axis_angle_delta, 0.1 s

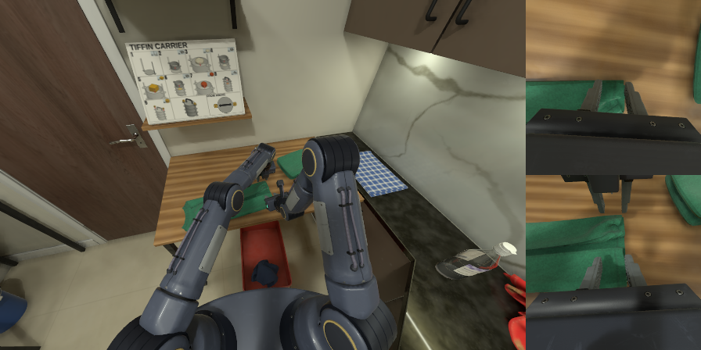R 559 -111 45, 76 21 -62, 26 -96 0, 35. L 685 -82 43, 24 4 -97, 15 -99 0, 35. Base. Head -7 46. Camera 54 -10 724, 69 -8 -72, -12 -99 0

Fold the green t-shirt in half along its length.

right position: 0.0 0.1 -0.8; rotation: 0.13 0.84 -0.53 0.9
left position: 0.0 0.3 -0.7; rotation: -0.63 0.21 0.75 0.3
base: 0.0 0.0 0.0
